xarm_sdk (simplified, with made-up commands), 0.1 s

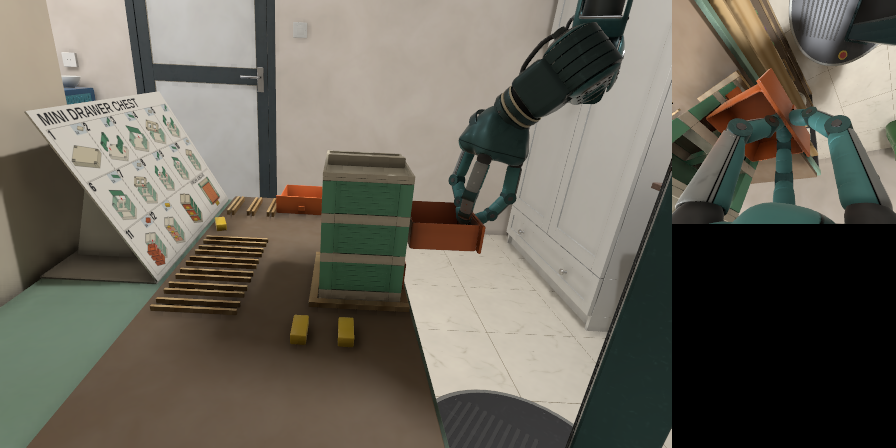R 154 214 140, 15 11 -98, -92 37 -9, 2, tips 0 -6 151, 13 8 151, -6 3 152. Base. Camera -42 783 345, 57 -73 -38, -77 -63 5
arm.set_servo_cartesian([153.9, 213.7, 140.0, -174.5, 9.1, -111.2])
arm.set_gripper_position(9)
arm.move_thumb(0.0, -5.6, 151.5)
arm.move_index(13.1, 7.6, 150.5)
arm.move_middle(-5.5, 3.2, 151.6)
base.move(0.0, 0.0, 0.0)

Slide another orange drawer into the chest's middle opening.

arm.set_servo_cartesian([161.3, 219.0, 138.9, -174.2, 9.8, -110.8])
arm.set_gripper_position(147)
arm.move_thumb(0.0, 18.3, 134.5)
arm.move_index(-14.8, -8.4, 129.6)
arm.move_middle(24.4, -13.8, 124.6)
